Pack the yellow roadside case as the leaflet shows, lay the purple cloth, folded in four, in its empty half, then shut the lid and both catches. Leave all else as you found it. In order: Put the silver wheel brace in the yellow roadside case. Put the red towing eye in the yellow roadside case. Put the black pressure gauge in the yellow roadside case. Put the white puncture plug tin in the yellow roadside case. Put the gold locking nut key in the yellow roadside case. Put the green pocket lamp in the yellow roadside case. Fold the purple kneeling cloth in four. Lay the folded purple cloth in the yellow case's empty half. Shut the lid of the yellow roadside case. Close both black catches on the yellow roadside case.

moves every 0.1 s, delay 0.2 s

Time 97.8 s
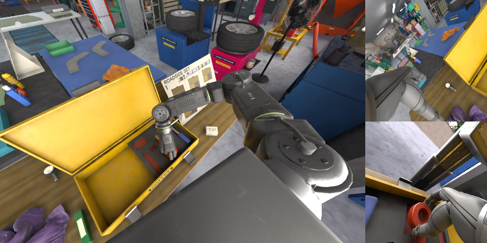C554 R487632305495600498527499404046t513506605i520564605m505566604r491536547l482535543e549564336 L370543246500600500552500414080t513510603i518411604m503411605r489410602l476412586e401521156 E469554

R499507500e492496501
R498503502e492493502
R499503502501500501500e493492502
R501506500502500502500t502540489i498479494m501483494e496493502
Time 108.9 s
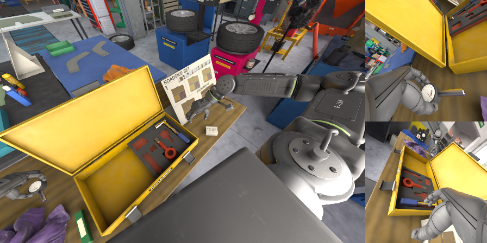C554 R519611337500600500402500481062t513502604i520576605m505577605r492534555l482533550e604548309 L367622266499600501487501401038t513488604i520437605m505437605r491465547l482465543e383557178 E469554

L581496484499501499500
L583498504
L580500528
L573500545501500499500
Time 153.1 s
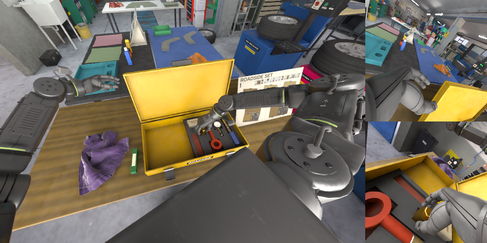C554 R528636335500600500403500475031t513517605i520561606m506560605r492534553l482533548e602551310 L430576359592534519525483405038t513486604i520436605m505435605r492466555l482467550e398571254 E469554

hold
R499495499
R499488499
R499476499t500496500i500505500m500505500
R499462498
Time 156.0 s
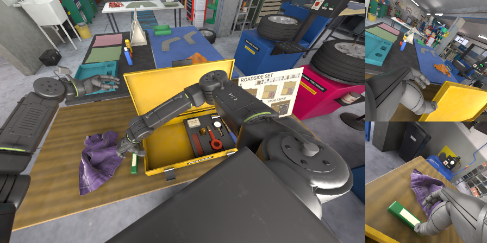C554 R442631301500600500401500485041t513513605i520565606m506566605r492534556l482533550e530565334 L430577358592534519525483405038t513486604i520436605m505435605r492466555l482467550e399572253 E469554

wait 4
R501500499
R501500500
hold
R501500500
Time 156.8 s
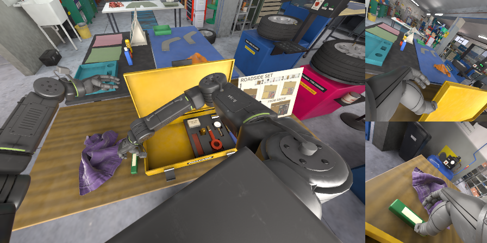C554 R442633301500600500401500485041t513513605i520565606m506566605r492534556l482533550e530566334 L430577358592534519525483405038t513486604i520436605m505435605r492466555l482467550e399572253 E469554

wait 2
R501505496
R501511494
R501518493
R501523494
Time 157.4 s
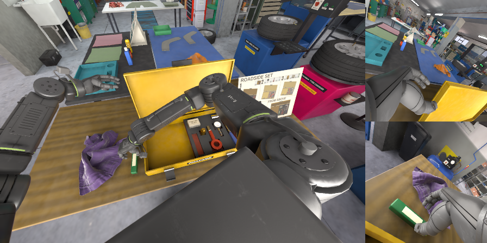C554 R442634300500600500401500485041t513513605i520565606m506566605r492534556l482533550e530566334 L430577358592534519525483405038t513486604i520436605m505435605r492466555l482467550e399572253 E469554

R501523496
R501520497
R501513499
R501507499
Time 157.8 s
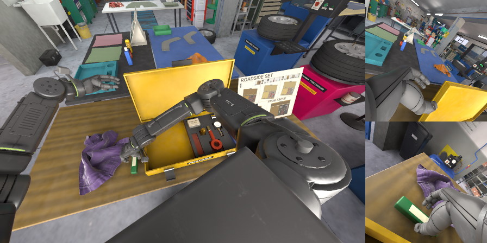C554 R442641299500600500401500485041t513513605i520565606m506566605r492534556l482533550e529571332 L430577358592534519525483405038t513486604i520436605m505435605r492466555l482467550e399572253 E469554

hold
Rt500504500i500496500m500497500
Rt500507500i500494500m500495500
Ri500494500m500495500
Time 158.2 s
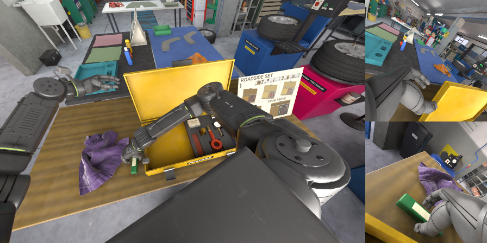C554 R442643299500600500401500485041t513513605i520565606m506566605r492534556l482533550e529573331 L430577358592534519525483405038t513486604i520436605m505435605r492466555l482467550e399572253 E469554

Rt500505500i500494500m500495500
Rt500505500i500494500m500495500
Rt500505500i500494500m500495500
Rt500500499i499498500m500495500
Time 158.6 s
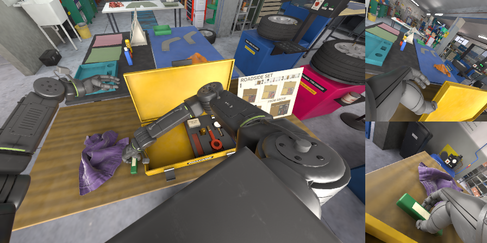C554 R442643299500600500401500485027t513520605i520558606m506560605r492534556l482533550e529573331 L430577358592534519525483405038t513486604i520436605m505435605r492466555l482467550e399572253 E469554

Rt500500499i499499499m500497500
Rt501508498i499495498m500498499
Rt501515497i499492498m499497498r500500497l500500498
Rt502519495i499491498m499495497
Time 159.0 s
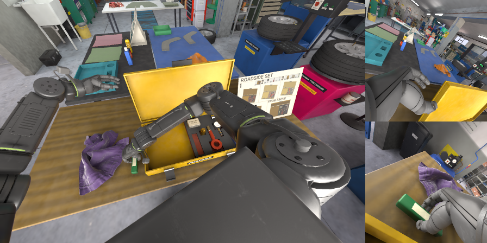C554 R442643299500600500401500485024t512519604i520556606m506556606r492534556l482533550e529573331 L430577358592534519525483405038t513486604i520436605m505435605r492466555l482467550e399572253 E469554

Rm500494498l500500498
Rt502516496r500500498l500500498
Ri499490497m500493498r500500498
Rr500500498l501500498
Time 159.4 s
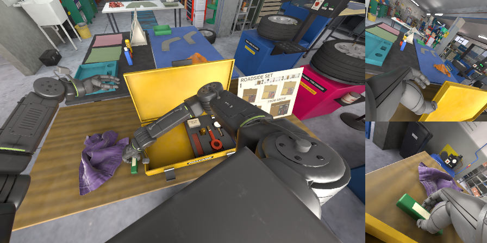C554 R442643299500600500401500485022t512522604i520556606m505557605r492534553l482533548e529573331 L430577358592534519525483405038t513486604i520436605m505435605r492466555l482467550e399572253 E469554

hold
Rr500500498l500500498
R501495499
R501486499e499489504
R502473500r499501498l500501499e501481507
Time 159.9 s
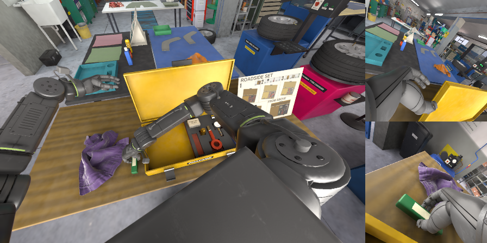C554 R442643299500600500401500485022t512521604i521555606m506556605r492534550l483533545e529573331 L430577358592534519525483405038t513486604i520436605m505435605r492466555l482467550e399572253 E469554

R505459500e504472510
R512444502
R522433505
R535428508500499500500r500501499l500501499
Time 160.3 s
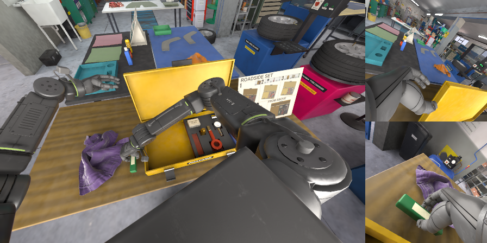C554 R442636299500600500401500485022t512521604i521555606m506556605r491535548l482534544e530568333 L430576358592534519525483405038t513486604i520436605m505435605r492466555l482467550e399571253 E469554

R549431512
R562442515500498500500e569458503
R574459518e583467494
R582474520500498499500
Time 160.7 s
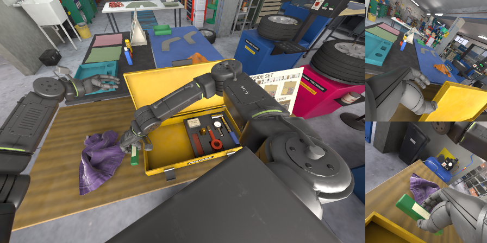C554 R452614302500600500401500485022t512521604i521555606m506556605r491535547l482535543e541555337 L430576358592534519525483405038t513486604i520436605m505435605r492466555l482467550e399571253 E469554

R586484521
R588489521500498499500
R588493521499498499500
R585504520499498499500
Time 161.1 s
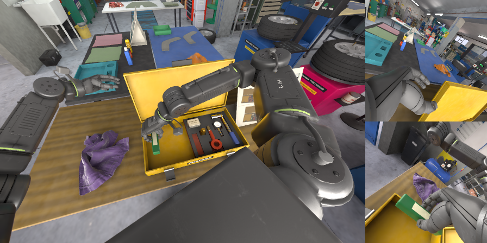C554 R476604308499600501401500483022t512521604i521555606m506556605r491536547l482535543e570546333 L430576358592534519525483405038t513486604i520436605m505435605r492466555l482467550e398572253 E469554

R579522519499498499500
R568540516500498499500
R555555513
R540558510
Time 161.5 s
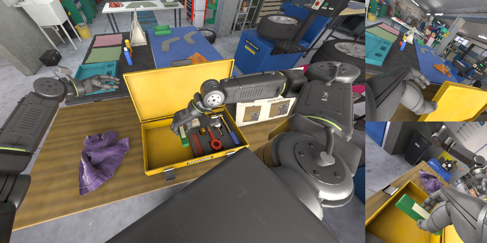C554 R503604315499600500402499481022t512521604i521555606m506556605r491536547l482535543e598547314 L430576359592534519525483405038t513486604i520436605m505435605r492466555l482467550e398572254 E469554

R527553506
R516543503
R508534500
R503524499
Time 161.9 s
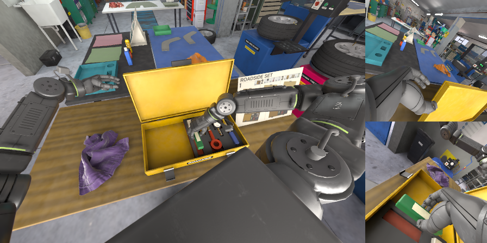C554 R518622320500600500402500480022t512521604i521555606m506556605r491536547l482535543e606549306 L430576359592534519525483405038t513486604i520436605m505435605r492466555l482467550e398571254 E469554

hold
hold
hold
hold
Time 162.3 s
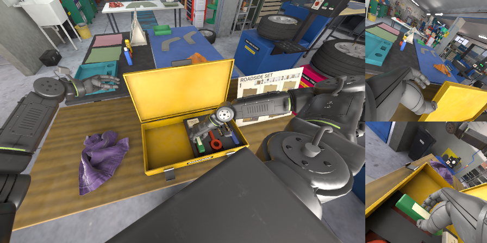C554 R521632320500600500402500480022t512521604i521555606m506556605r491536547l482535543e604551308 L430576359592534519525483405038t513486604i520436605m505435605r492466555l482467550e398572254 E469554

hold
hold
R499499498
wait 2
R499499498
hold
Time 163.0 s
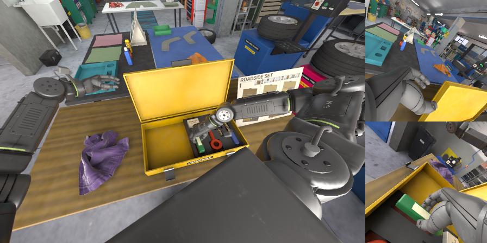C554 R520632320500600500402500480022t512521604i521555606m506556605r491536547l482535543e604551308 L430576359592534519525483405038t513486604i520436605m505435605r492466555l482467550e398572254 E469554

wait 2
R500502498497500500500
R500504498495500499500
R500507498495500499500
R499509499
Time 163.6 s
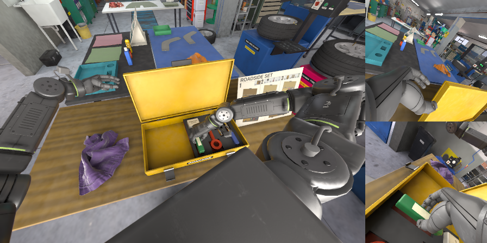C554 R520632319500600499402500480022t512521604i521555606m506556605r491536547l482535543e604551308 L430576359592534519525483405038t513486604i520436605m505435605r492466555l482467550e398572254 E469554

R499507501
R499504502
R499505501503500501500
R500507499505500501500t502513497i499493498m499495498
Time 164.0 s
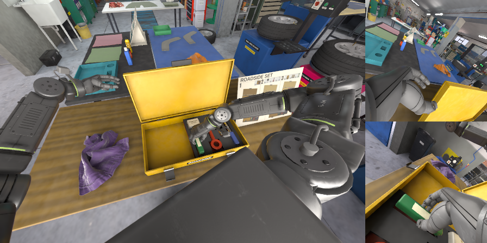C554 R520635319501600495402500480022t512521604i521555606m506556605r491536547l482535543e602552310 L430576359592534519525483405038t513486604i520436605m505435605r492466555l482467550e398572254 E469554

R500507497505500501500t501504499i500498499m500498499
Rt500499500i500501500m500501500
Rt500499500i500501500m500501500
Rt500499500i500502500m500502500
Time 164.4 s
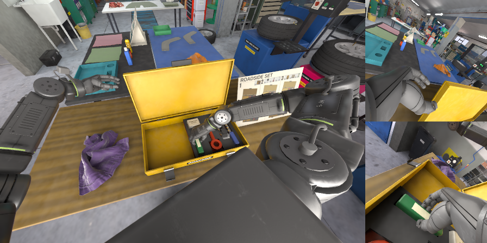C554 R520637320500600499402500480023t512520605i521556605m505557605r491536547l482535543e602552310 L430576359592534519525483405038t513486604i520436605m505435605r492466555l482467550e398572254 E469554

Rt500498500i500502500m500503500
Rt500496500i500504500m500504500
Rt500497500i500504500r500500501l500499501
Rt500499500r500498503l500500502
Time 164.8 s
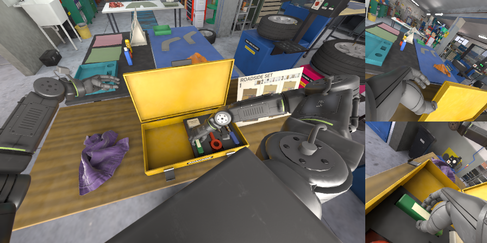C554 R520637320500600500402500480028t512518605i521558606m505559605r491536547l482535543e602552310 L430576359592534519525483405038t513486604i520436605m505435605r492466555l482467550e398572254 E469554

Ri499501500r500499505l500499503
Rr500499503l501498503
Rr500500502l501498504
Rr500500502
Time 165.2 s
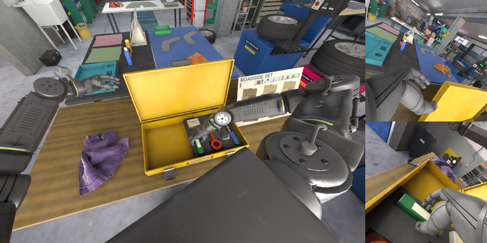C554 R520637320500600500402500480033t512516605i520562606m505562605r492534551l482534545e602552310 L430576359592534519525483405038t513486604i520436605m505435605r492466555l482467550e398572254 E469554

Rl500500503
Rr500500502
Rr500500502
hold
Rr500500501
hold
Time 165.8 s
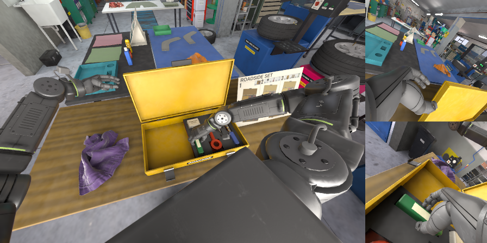C554 R520637320500600500402500480033t512516605i520562606m505562605r492534555l482533550e602552310 L430576359592534519525483405038t513486604i520436605m505435605r492466555l482467550e398572254 E469554

R499495499 L499500495500500502500t500506500i500494500m500494500
R499488499 L497503489499500505500t500511500i500489500m500489500
R498477499500501500500t500495500i500505500m500505500 L495507478498500511500
R495464500500504500500t500490500i500511500m500511500 L492512465497500517500
R488459504500510500500t500487500i500513500m500513500 L489516452496500524500
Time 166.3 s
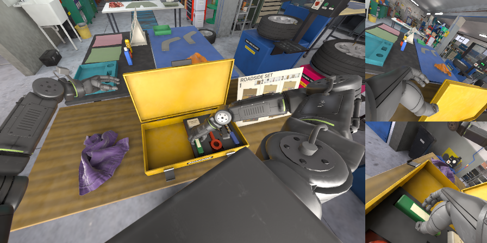C554 R520635320500600500402500480033t512516605i520562606m505562605r492534555l482533550e602552310 L429577357591537518526483405053t512493604i520428605m505428605r492466555l482467550e397571253 E469554

R477461509500519500500 L487521443495500529500
R468467514500527500500 L486524437494501533500
R463472517500532500500e483497523 L486526435493501534500
R461475518500535500500 L486526434493501534500
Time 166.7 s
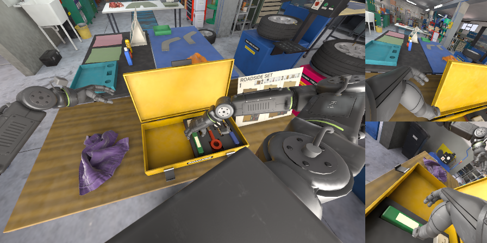C554 R515623322500600500400500493059t512504605i520575606m505575605r492534555l482533550e604550308 L426584343578560517531487406059t513497604i520425605m505425605r492466555l482467550e389569241 E469554

R460476519501536501500 L486526434493501534500
R460477519501536501500 L487526434493501535500
R459477519501536501500 L487527434492500535500
R460478518500535501500 L488526436492500534500
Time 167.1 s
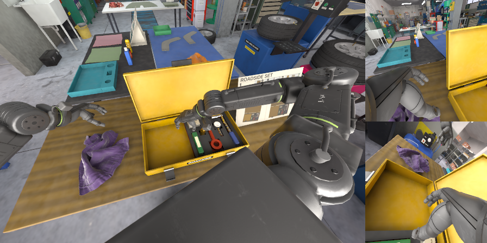C554 R503615328501600500405501531060t512503605i520575606m505576605r492534555l482533550e598549315 L420593321550586512534493406059t513497604i520425605m505425605r492466555l482467550e381564225 E469554

R463479516500533501500 L489525441492500531500
R469482514501528501500 L490521450493500526500e497494477
R477487510501521501500 L493515462494500520500
R485491506501514501500 L496509475496500513500
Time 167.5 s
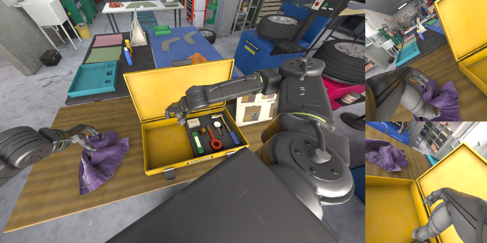C554 R491609335501600499423501564061t512503605i520575606m505576605r492534555l482533550e584549326 L415602301515599504536499407059t513497604i520425605m505425605r492466555l482467550e378562213 E469554

L499505486
hold
R500499499500501500500
hold
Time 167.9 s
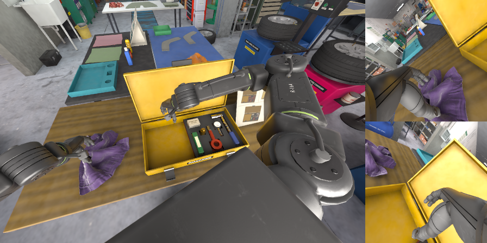C554 R486606337500600500434500575061t512503605i520575606m505576605r492534555l482533550e576549331 L413606293501600500536500407059t513497604i520425605m505425605r492466555l482467550e378561209 E469554

hold
hold
hold
R501500500
R502501500
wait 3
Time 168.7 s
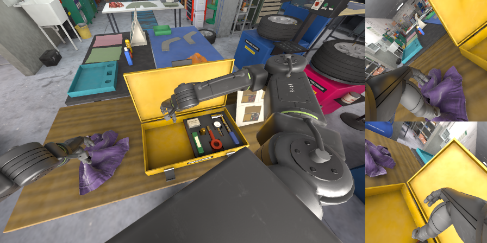C554 R486606337500600500434500575061t512503605i520575606m505576605r492534555l482533550e576549331 L413606293500600500536500407059t513497604i520425605m505425605r492466555l482467550e378561208 E469554

hold
B499502499
B497509496
B494518492
B492528488
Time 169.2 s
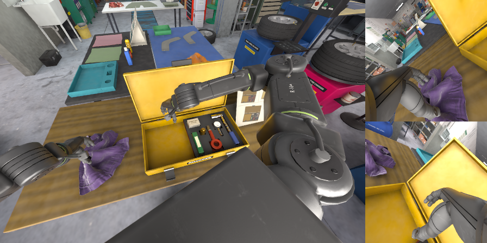C554 R486606337500600500434500575061t512503605i520575606m505576605r492534555l482533550e576549331 L413606293500600500536500407059t513497604i520425605m505425605r492466555l482467550e378561208 E469554

B489538484
L498500498 B486546481
B484552478
B483558475
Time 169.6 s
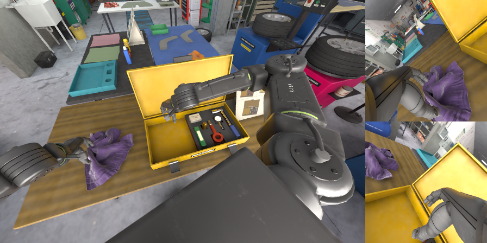C554 R486606337500600500434500575061t512503605i520575606m505576605r492534555l482533550e576549333 L413606293500600500536500407059t513497604i520425605m505425605r492466555l482467550e379560208 E469554

B482562473
B481565472
L499500498 B481566472
B481566472
